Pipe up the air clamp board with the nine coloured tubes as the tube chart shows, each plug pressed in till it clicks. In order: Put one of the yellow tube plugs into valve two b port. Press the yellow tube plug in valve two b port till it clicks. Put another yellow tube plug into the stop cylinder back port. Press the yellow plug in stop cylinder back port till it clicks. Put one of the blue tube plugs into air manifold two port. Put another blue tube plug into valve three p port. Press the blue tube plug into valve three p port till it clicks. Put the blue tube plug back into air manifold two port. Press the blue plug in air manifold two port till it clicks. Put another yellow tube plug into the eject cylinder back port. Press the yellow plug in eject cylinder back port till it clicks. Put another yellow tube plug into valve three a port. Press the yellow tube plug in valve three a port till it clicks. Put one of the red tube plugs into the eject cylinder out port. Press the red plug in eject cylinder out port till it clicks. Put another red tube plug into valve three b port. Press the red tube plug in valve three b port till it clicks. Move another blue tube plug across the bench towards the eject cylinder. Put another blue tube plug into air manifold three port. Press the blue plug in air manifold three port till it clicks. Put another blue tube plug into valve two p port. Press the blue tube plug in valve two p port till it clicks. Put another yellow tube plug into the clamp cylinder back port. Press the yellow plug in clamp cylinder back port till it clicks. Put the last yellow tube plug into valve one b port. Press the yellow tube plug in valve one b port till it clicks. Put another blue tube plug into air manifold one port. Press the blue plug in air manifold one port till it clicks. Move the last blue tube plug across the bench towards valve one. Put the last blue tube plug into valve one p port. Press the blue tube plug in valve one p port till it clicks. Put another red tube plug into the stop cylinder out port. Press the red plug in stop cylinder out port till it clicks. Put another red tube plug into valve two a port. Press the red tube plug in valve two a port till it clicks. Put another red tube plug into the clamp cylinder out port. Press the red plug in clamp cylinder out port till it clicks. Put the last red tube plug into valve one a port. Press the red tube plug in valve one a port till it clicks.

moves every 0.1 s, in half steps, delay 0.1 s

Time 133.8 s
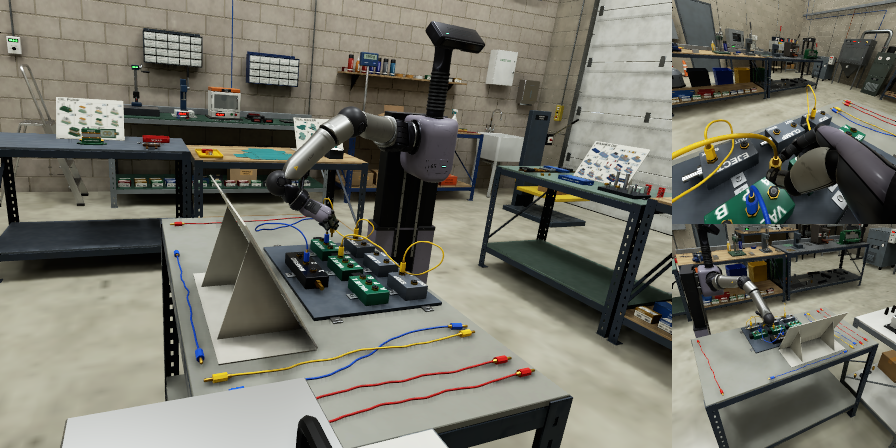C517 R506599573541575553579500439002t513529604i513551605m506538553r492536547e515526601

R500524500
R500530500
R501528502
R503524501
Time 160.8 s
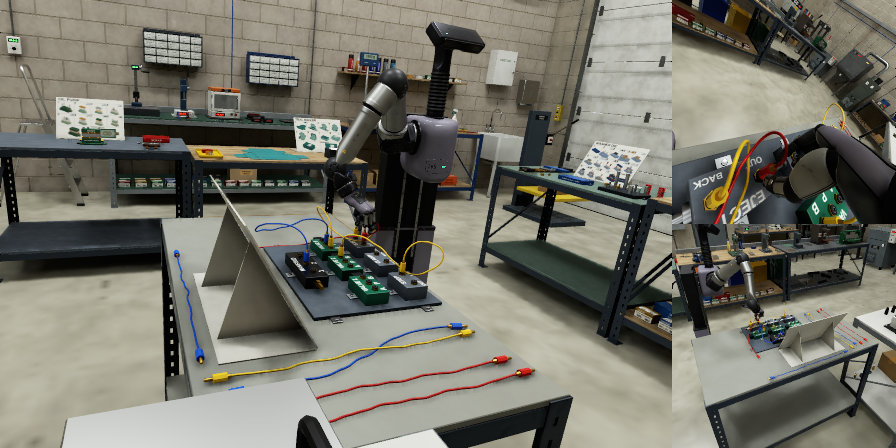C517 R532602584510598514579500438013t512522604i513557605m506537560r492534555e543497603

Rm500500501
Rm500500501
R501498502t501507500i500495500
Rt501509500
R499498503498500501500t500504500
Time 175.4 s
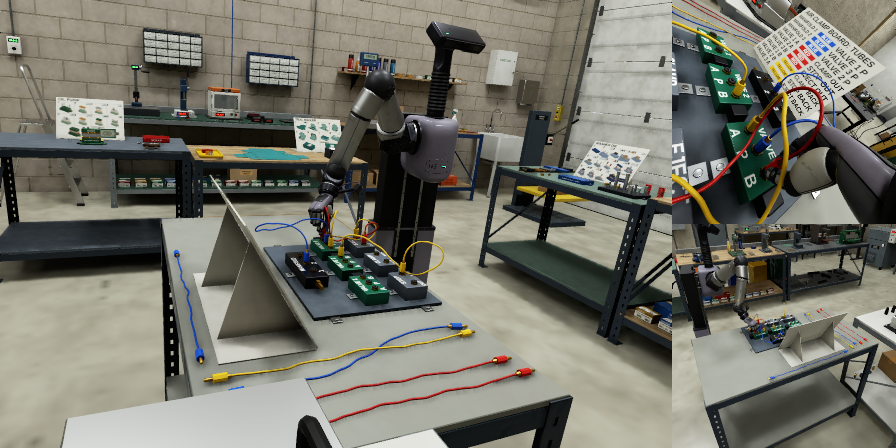C517 R500608589513598488439498421002t514529604i513550605m506538553r492536547e533498604

R501504502
R503498501t500517493i503483492m500500501r500499502
R503498501t499503498i501496498m500499505r500499504
R503496501t498493500i499506500m500500506r500498508
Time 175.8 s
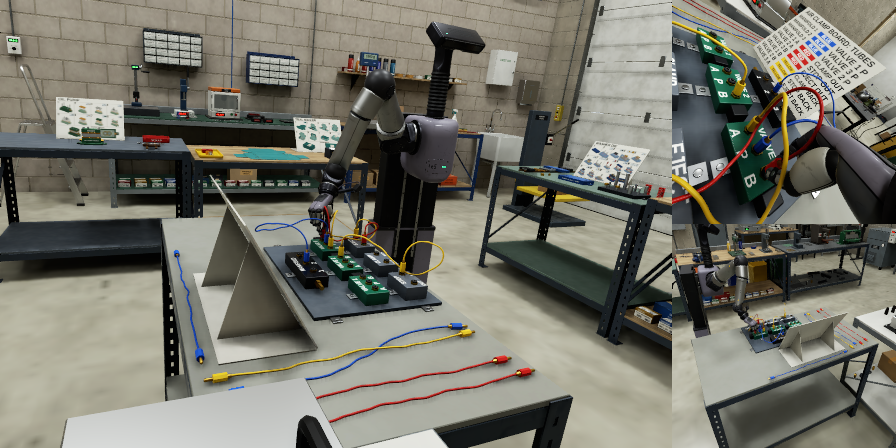C517 R500608589513598488439499421002t514529604i513550605m506538553r492536547e534498605

R503490501t498492500i499508500m500499504
R501482502t498492501i499508501m500500502
R501478502502500499500t499496501i500504501m500500502r500500502
R501476502i500501500
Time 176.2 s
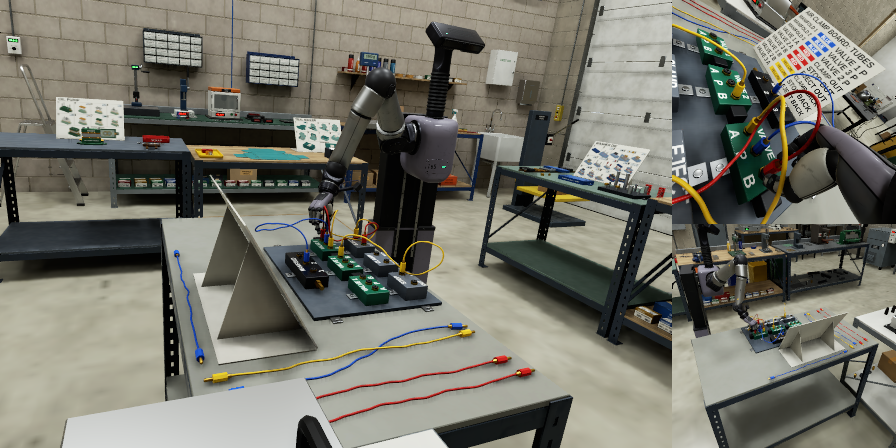C517 R500607589513599489439499421013t512521604i512558605m506537559r492534555e534497605

R503482501t500501500
R502486499m500500502
Ri500499500
hold
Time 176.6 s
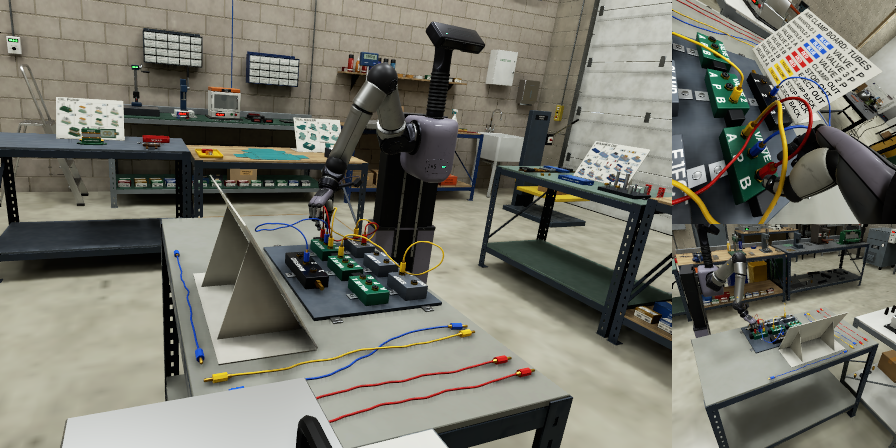C517 R500604589513599490439500421014t512521605i512558605m506537561r492534555e536494607

Rm500500501
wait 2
Rt500505500i500495500
hold
R503498501503500501500t500505500i500495500
Rt500505500i501494500
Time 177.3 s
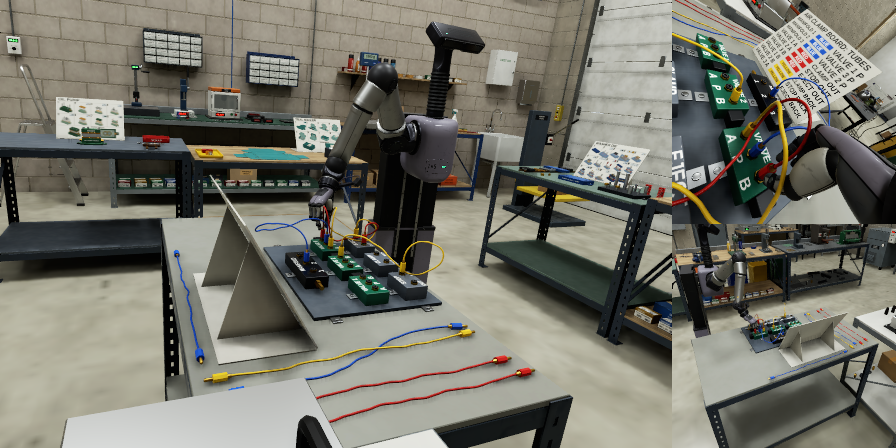C517 R500604589513599490439500421008t512524605i513554606m506537562r492534555e536493608

Rt500505500
R501500502501500502500t500502499i500497499
R501506502t501509497i501490497m500500499r500500499
R501512502t502516494i503484493m500500497r500500497
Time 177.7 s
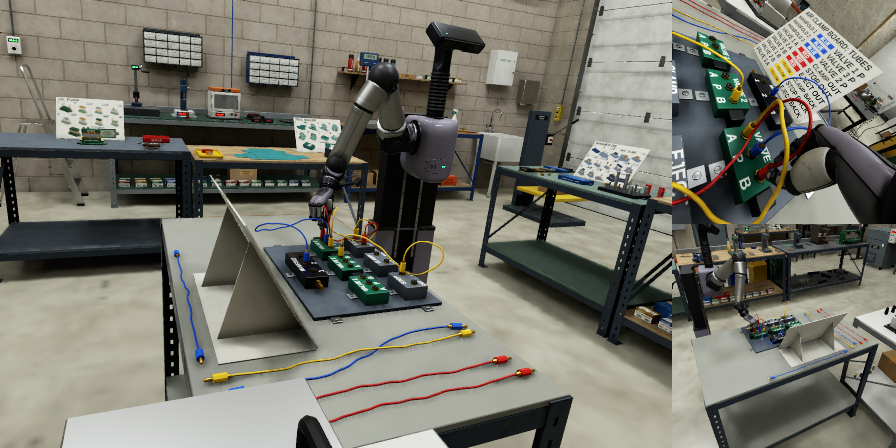C517 R500604589513599491439501421001t512529604i513549606m506537562r492534555e536493608

R504524503t502520492i504480491
R505532504t502520492i504480491m500500497
R505538504m500500497r500500498
R504536503r500500498
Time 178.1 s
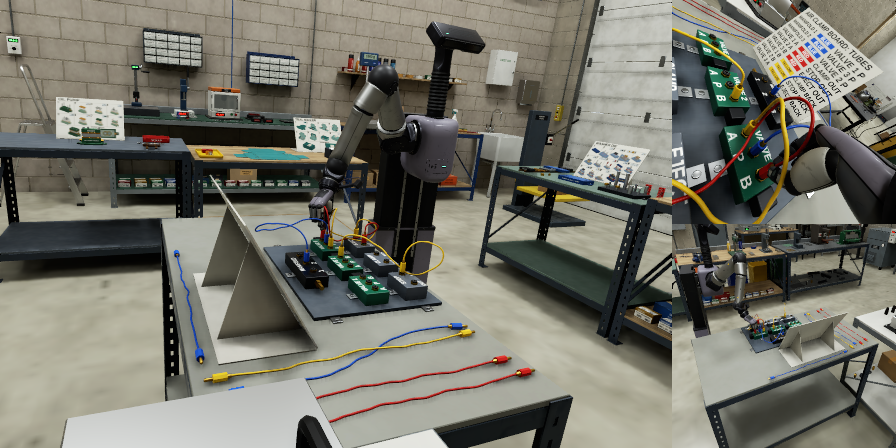C517 R500605589512599490439500421000t513532603i514546605m506537559r492534552e536495606

Rt502518492i503482491m500500497r500500498
R504532503t502517493i503483492r500500498
R504518503t502516494i503484493m500500498r500500498
R504504500t501517493i502482492m500500498r500500498
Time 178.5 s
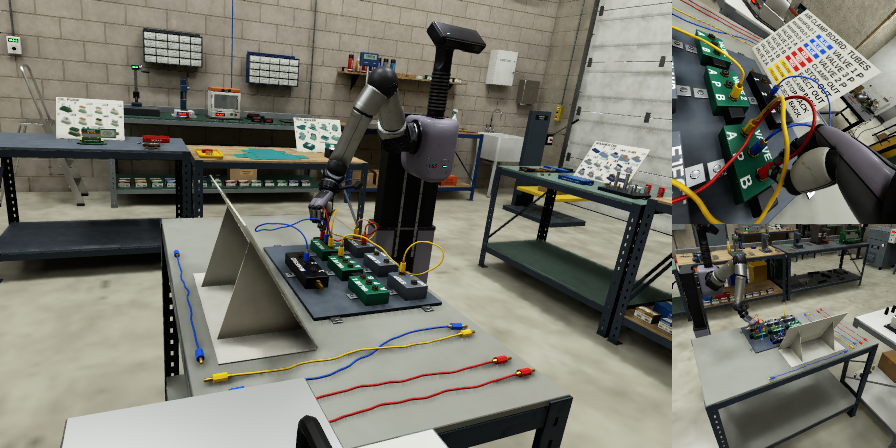C517 R500606590511599489439498421000t514533603i515546604m506537556r492534550e535496605

R504502500t502518492i503481491m500500498r500501498
R503502501
Rt502518493m500501498
Rt502517493i503482492r500501499
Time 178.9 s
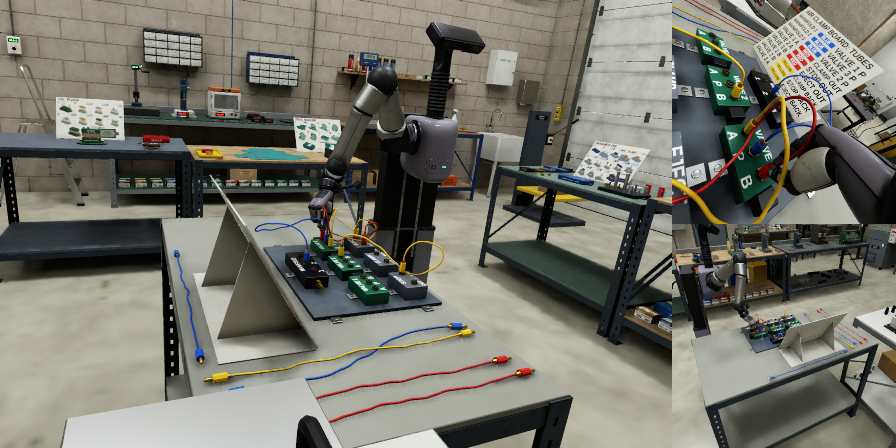C517 R500605589512599490439500421000t513533603i514546605m506537554r492535548e536495606

hold
Rt502515494i503484493
R503502501t501513495i501486494m500499501
R503500501t501504498i500495497m500499504r500499503
R503498501t500494501i499506500m500498507r500498507
R503498501501500502500t500490501i499509501m499499509r500499506
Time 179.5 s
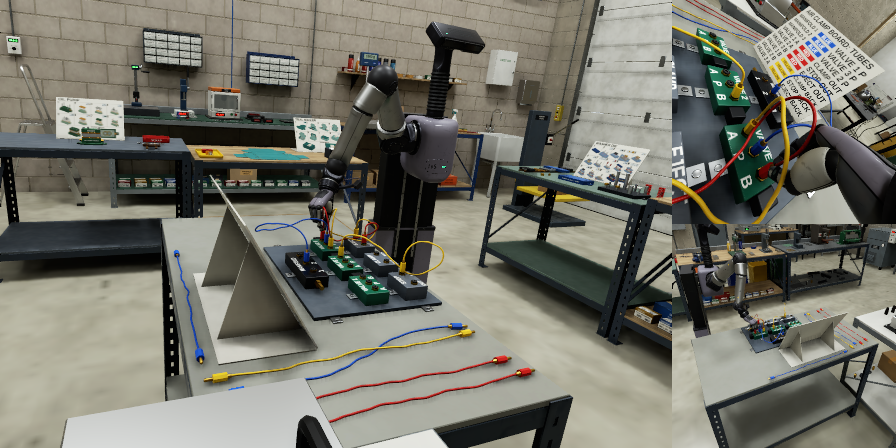C517 R500605589512599491439500421000t513532603i514547605m506537554r492535548e536495606

R497492504t500489501i499510501r500499505
R488478511t500493501r500500503
R478456518i500502500
R470432525t500501500
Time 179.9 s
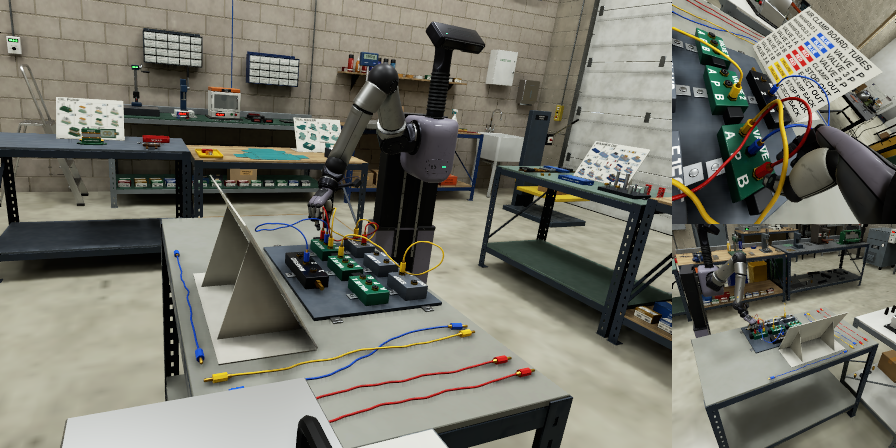C517 R499603590512599491439500421012t513522605i513557605m505536562r492534555e536494607

R475418525t500501500
R483416518e521438566
R490428512e533456546
R497444506499500498500e535472524
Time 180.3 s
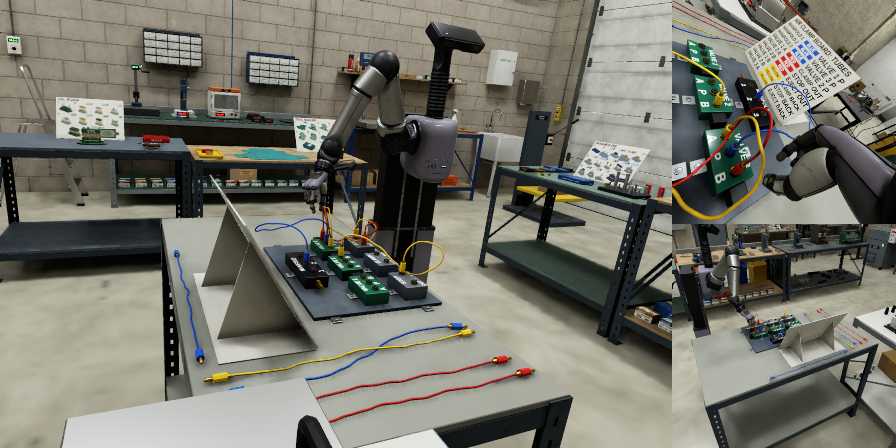C517 R495590594512599491439500421011t513522605i513556605m505536562r492534555e537484617

R501464502
hold
hold
hold
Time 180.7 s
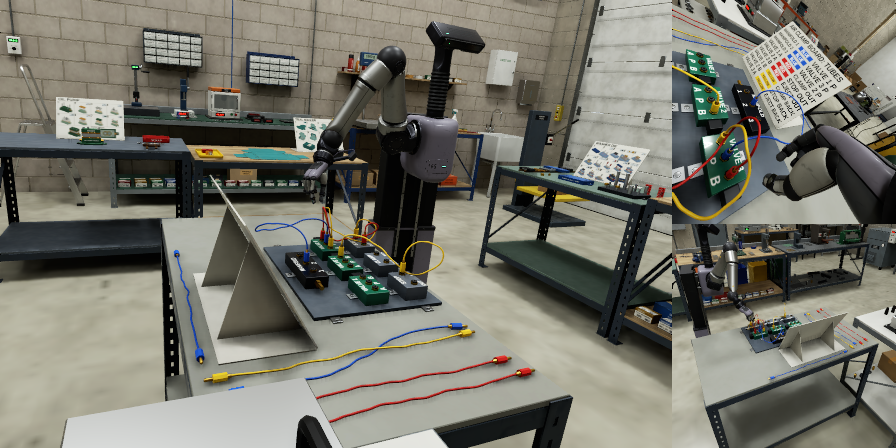C517 R494585594513599491439500421011t513522605i513556605m505536562r492534555e542480621

hold
B498500500
B492499501
B483499503
B474498505
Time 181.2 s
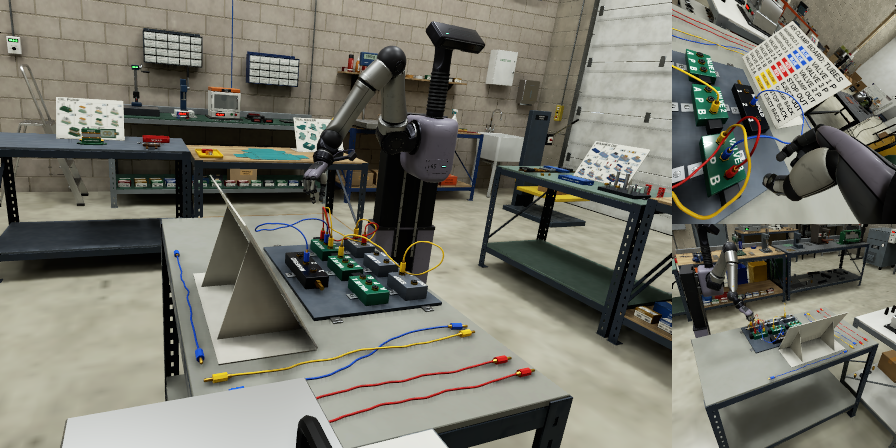C517 R494585595513599491439500421011t513522605i513556605m505536562r492534555e542480622

B465498506
B457497507
B450496508
B445495509
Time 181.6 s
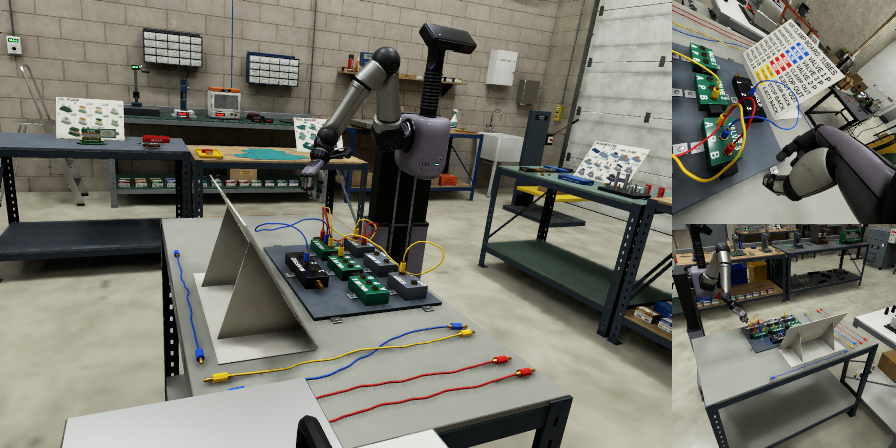C517 R491585607513599491440500420011t513522605i513556605m505536562r492534555e538480635

B440495510
B436495511
B432495512
B431495512
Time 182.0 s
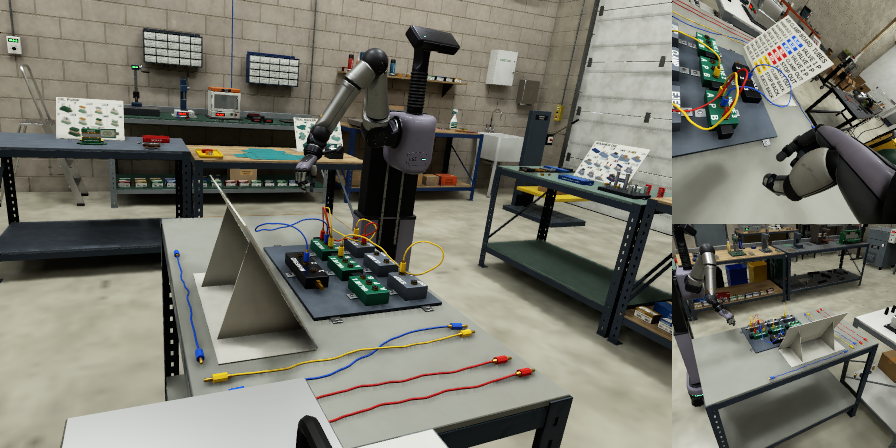C517 R485585628513599491443500418011t513522605i513556605m505536562r492534555e531480657

B430495512
B431495511
B433495511
B436495511
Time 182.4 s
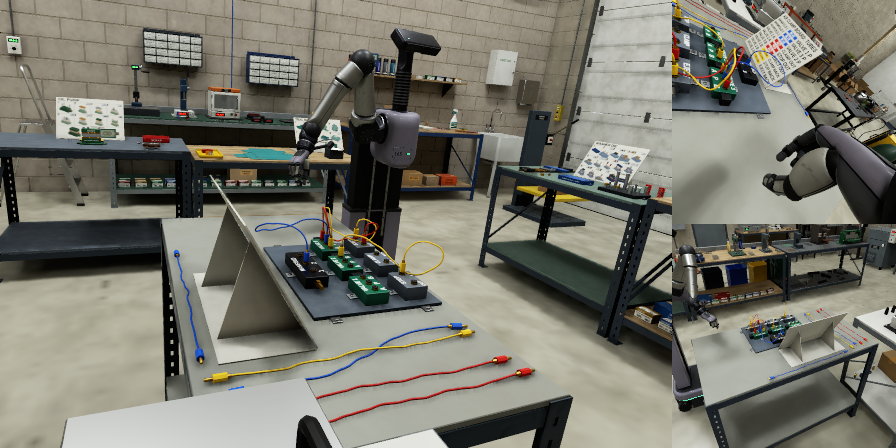C517 R477585654513599492446500416011t513522605i513556605m505536562r492534555e522480684

B440495510
B445496509
B452496508
B459497507
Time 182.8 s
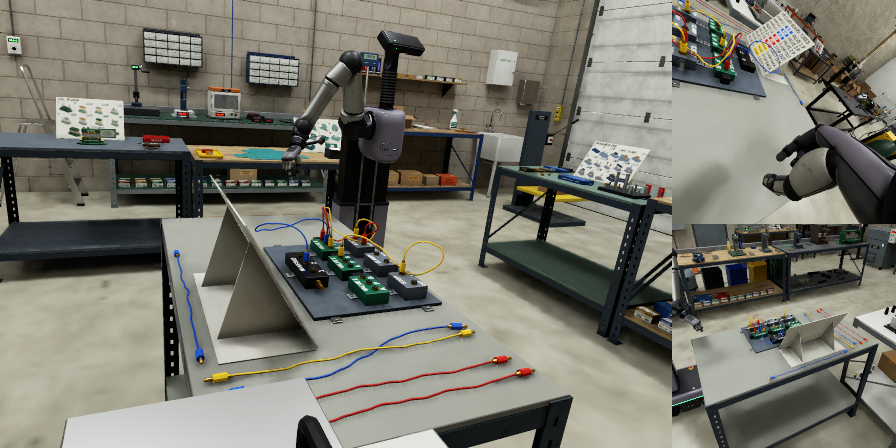C517 R469585676514599492448500414011t513522605i513556605m505536562r492534555e513480707

B467498506
B475498504
B483498503
hold
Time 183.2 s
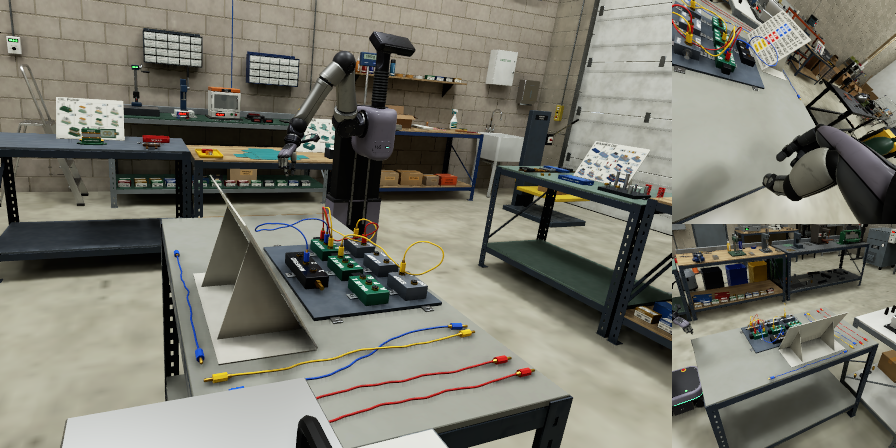C517 R464584688514599492450500413011t513522605i513556605m505536562r492534555e508480720

B499497500
B501491500
B500483500
B500476500
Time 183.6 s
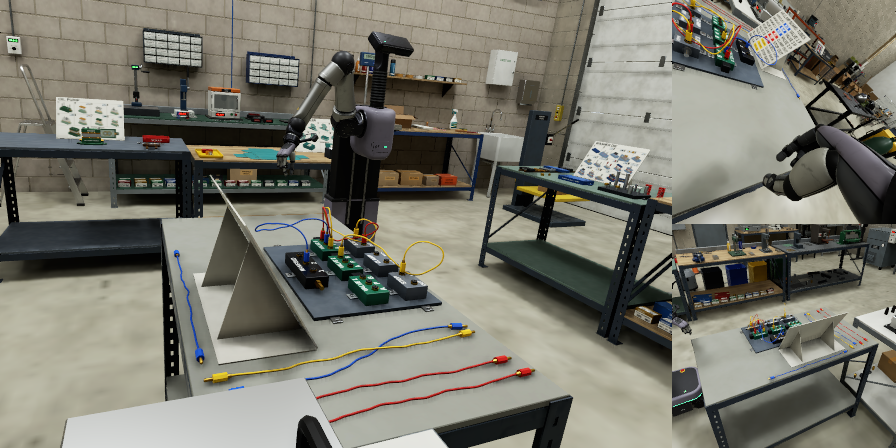C517 R463584688514599492450500413011t513522605i513556605m505536562r492534555e506480721

B499468500
B499461500
B500454500
B500449500
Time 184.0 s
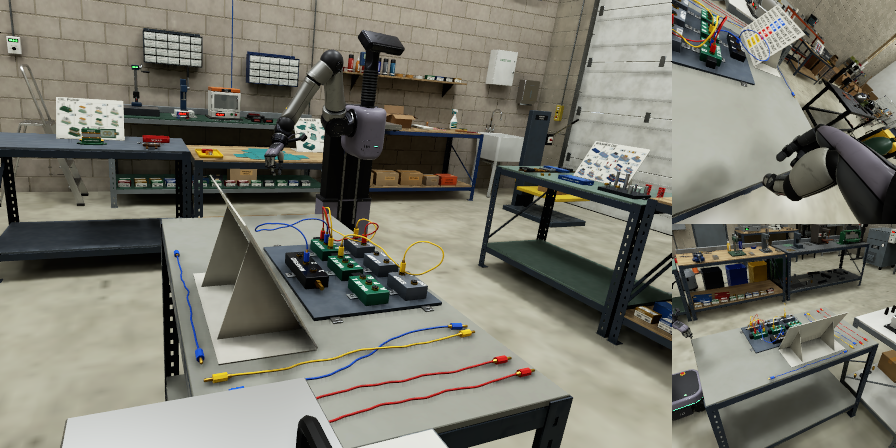C517 R450584684514599492450500413011t513522605i513556605m505536562r492534555e494480716

B500444500
B500440500
B500436500
B500432500
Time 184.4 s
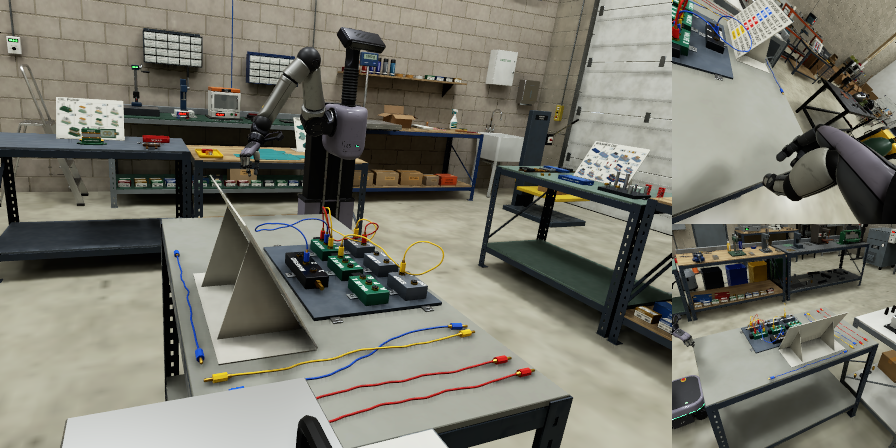C517 R428585674514599492450500413011t513522605i513556605m505536562r492534555e472480707

B500430500
B500429500
B500428500
B500428500
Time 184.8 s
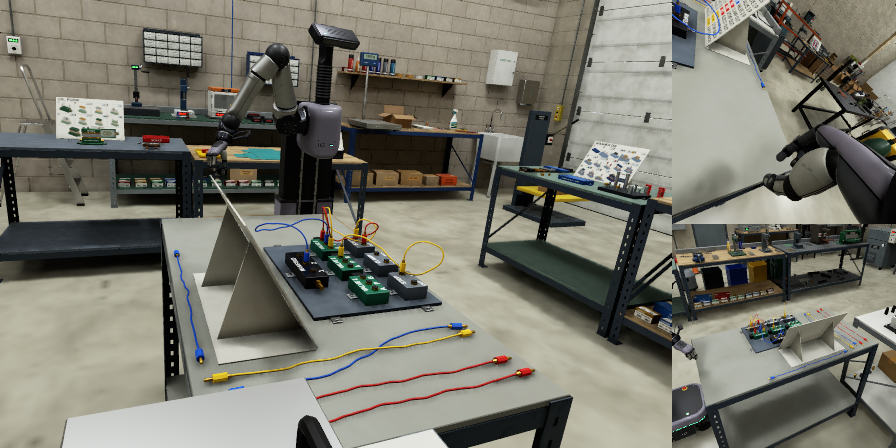C517 R400585663514599492450500413011t513522605i513556605m505536562r492534555e444480696

B500430500
B500432500
B500435500
B500438500
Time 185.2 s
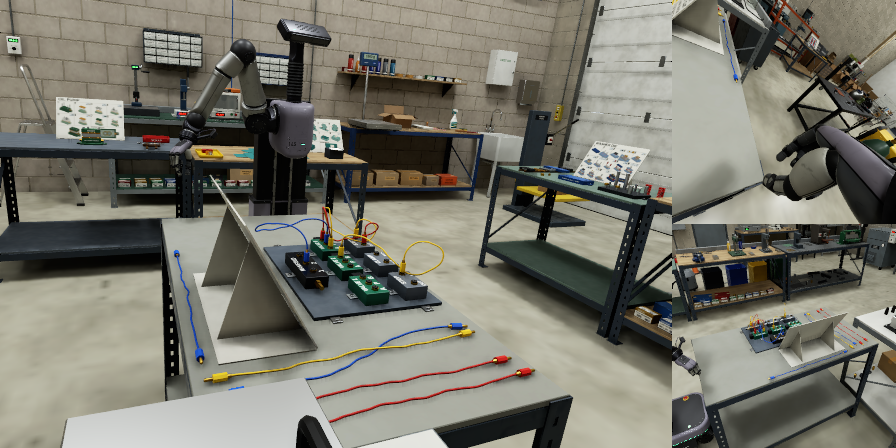C517 R372585651514599492450500413011t513522605i513556605m505536562r492534555e416480684

B500443500
B500448500
B500453500
B500459500
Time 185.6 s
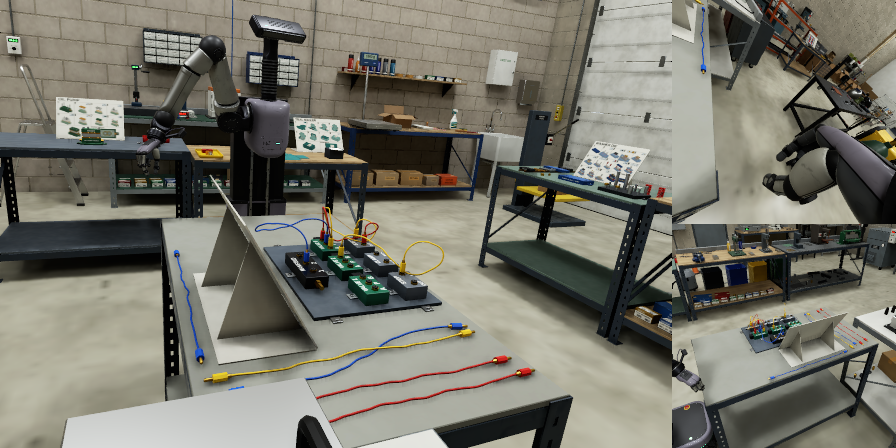C517 R348585642514599492450500413011t513522605i513556605m505536562r492534555e392480675

B500466500
B500474500
B500481500
B500488500
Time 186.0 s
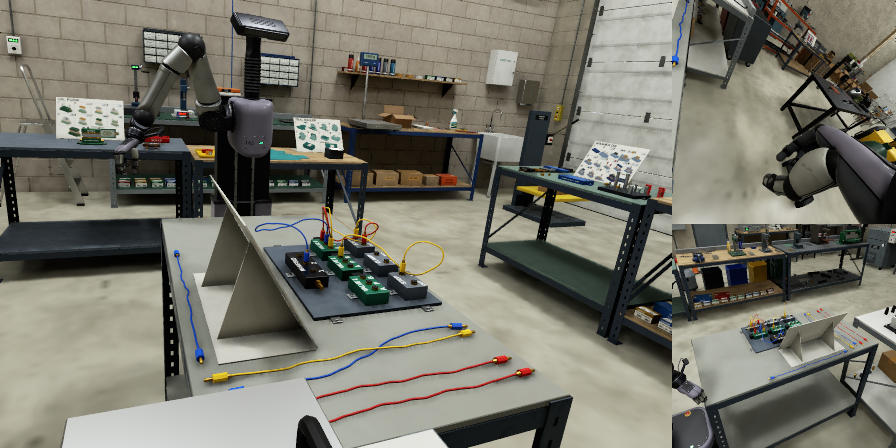C517 R334585636514599492450500413011t513522605i513556605m505536562r492534555e378480669

hold
hold
hold
hold
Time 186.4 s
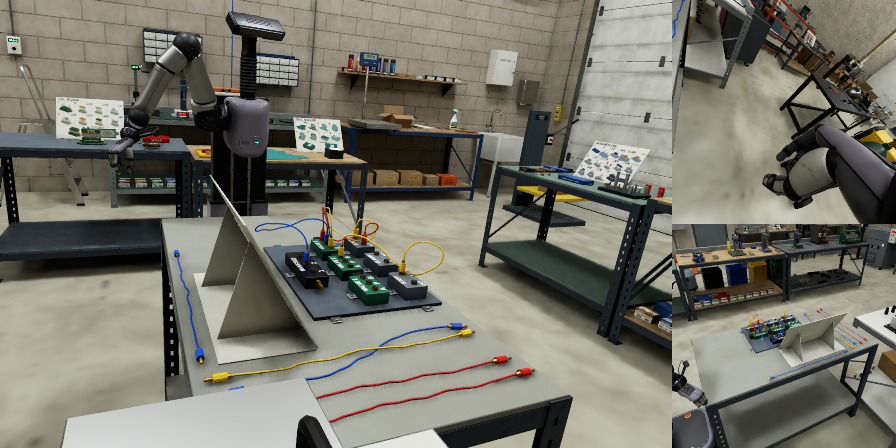C517 R331585635514599492450500413011t513522605i513556605m505536562r492534555e375480668

hold
hold
hold
hold
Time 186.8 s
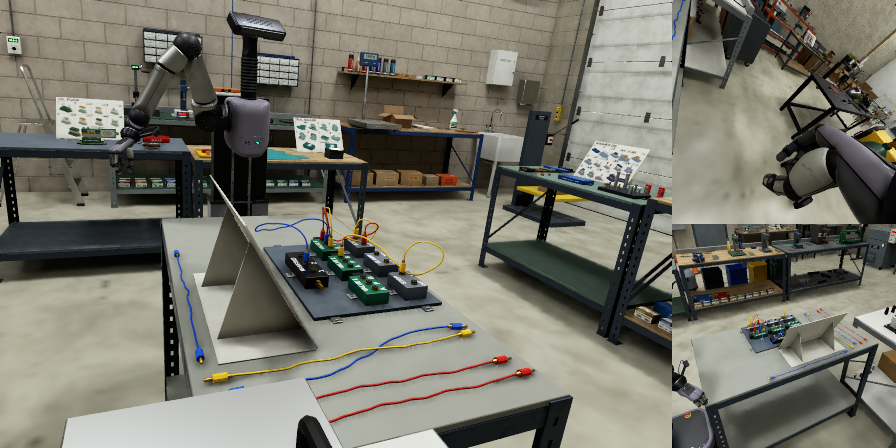C517 R331585635514599492450500413011t513522605i513556605m505536562r492534555e375480667

R518502483502490504500
R537508462505478509500
R556514439506460515500
R571516424507446521500
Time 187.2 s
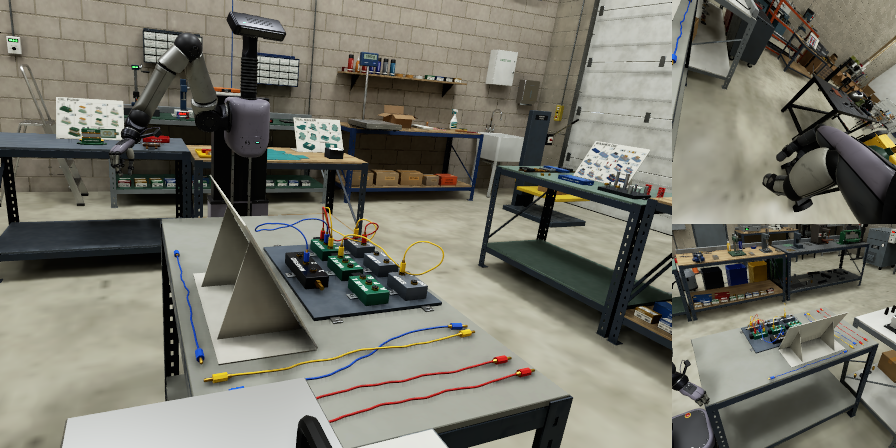C517 R333585632513599494454500411011t513522605i513556605m505536562r492534555e377481666

R579518419507434526500
R582518420504428529500
R580518426501424531500
R578518429498424530500
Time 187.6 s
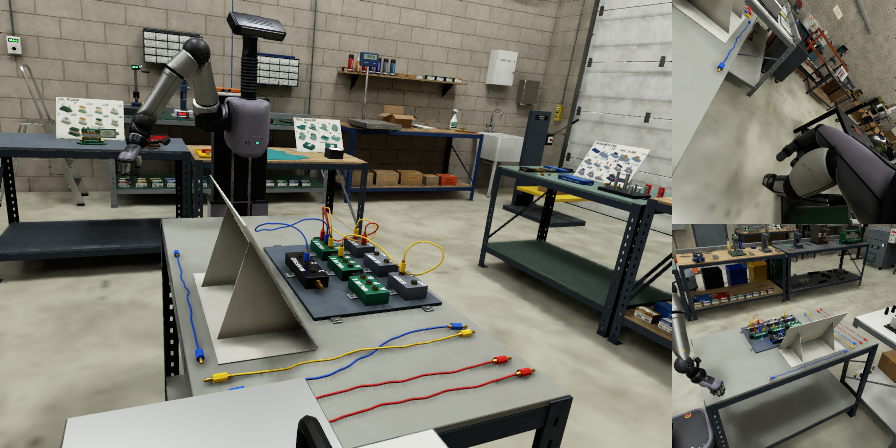C517 R345588619499600500488500401011t513522605i513556605m505536562r492534555e386485661

R573518432495424530500
R568518437493424529500
R565516438487422527500
R564516441485422526500
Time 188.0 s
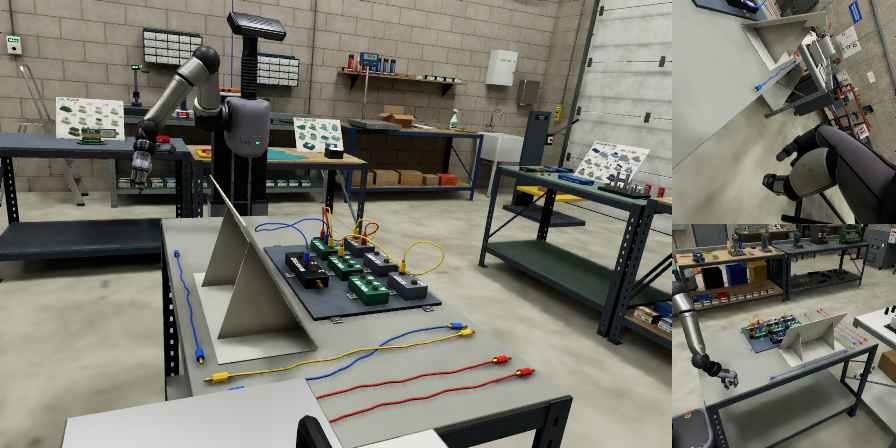C517 R357592607482598494532500405011t513522605i513556605m505536562r492534555e394491656

R562516442482424526500e532544474
R562516442478424523500
R562516442475424520500
R560516443474424519500
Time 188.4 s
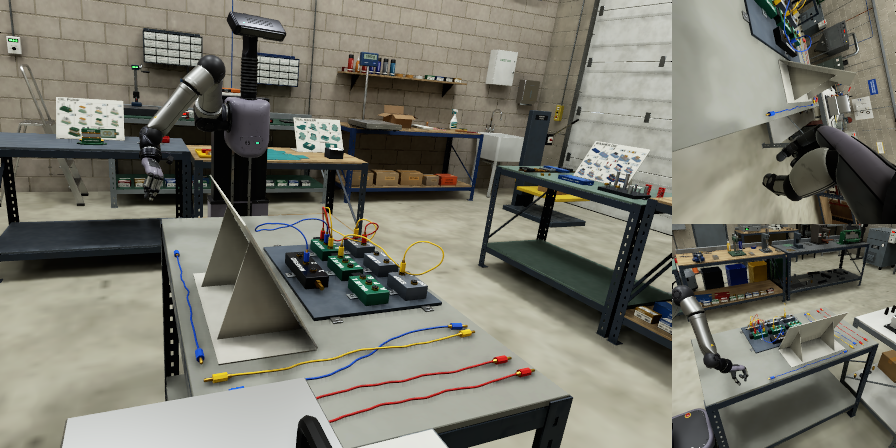C517 R367594596474593475570500429011t513522605i513556605m505536562r492534555e400498651

R559518441472424515500
R560518439470424511500
R561518436470424507500
R564520432469424505500
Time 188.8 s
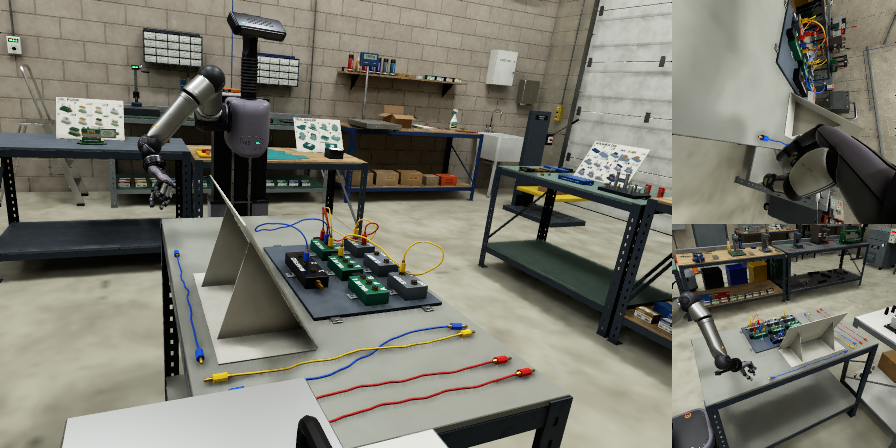C517 R378597585483585450594500467011t513522605i513556605m505536562r492534555e400506646

R567522426467424502500
R571526421468426499500
R565526427473436496500
R557526438479450495500
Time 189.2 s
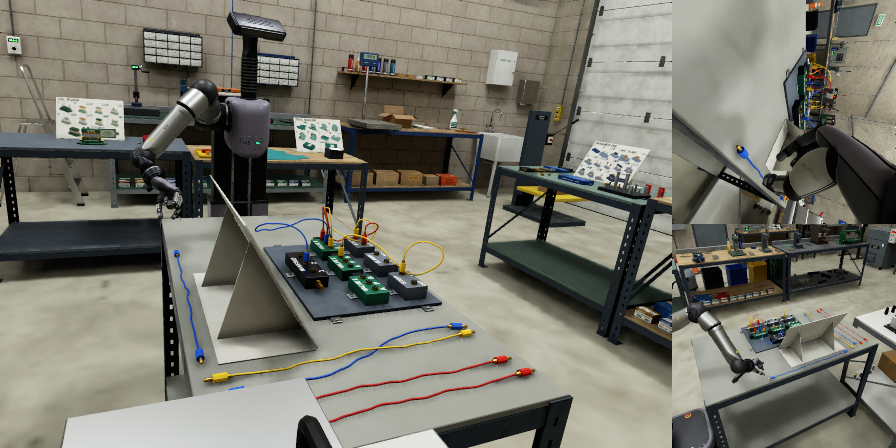C517 R390601572508574433599500511011t513522605i513556605m505536562r492534555e395518640

R542526455486468496500
R530524471492482498500
R519518485
R510510493
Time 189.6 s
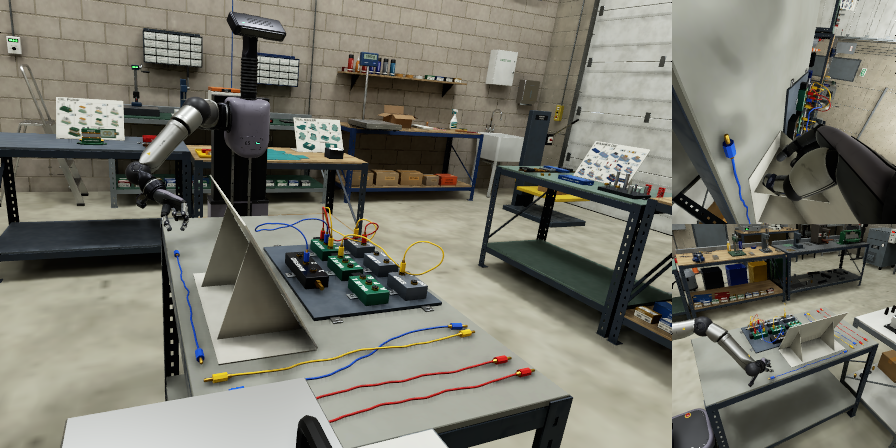C517 R398606562526567431594499534011t513522605i513556605m505536562r492534555e391531637

R505504497
hold
hold
hold
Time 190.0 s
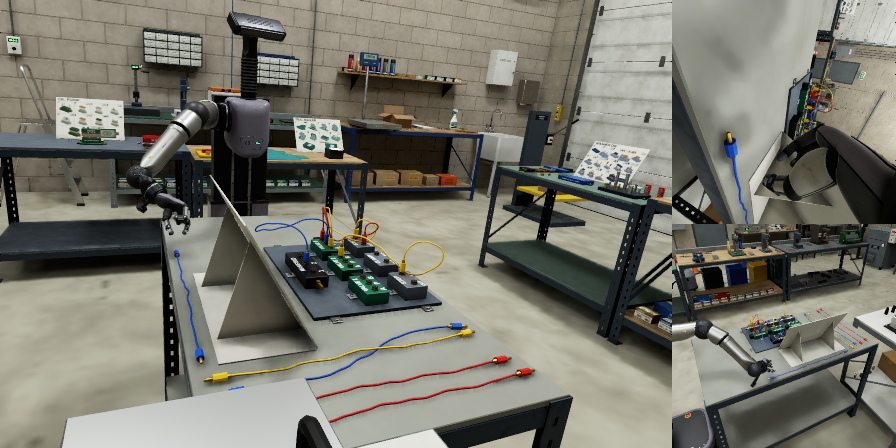C517 R399608561527567431594500535011t513522605i513556605m505536562r492534555e390534636

hold
hold
R500498504
hold
R500498504
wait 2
R497518504500498500500
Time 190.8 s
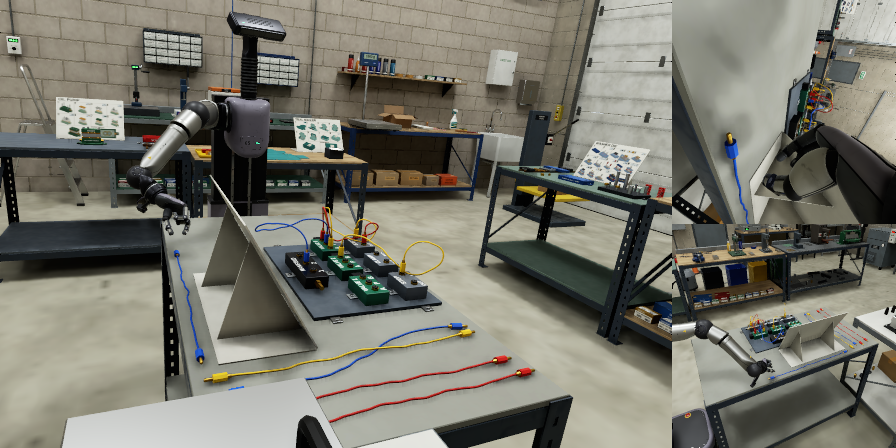C517 R399608561527567431594500535011t513522605i513556605m505536562r492534555e391533636

R495540503500496500500
R493562504500494500500
R496568502
R497562504
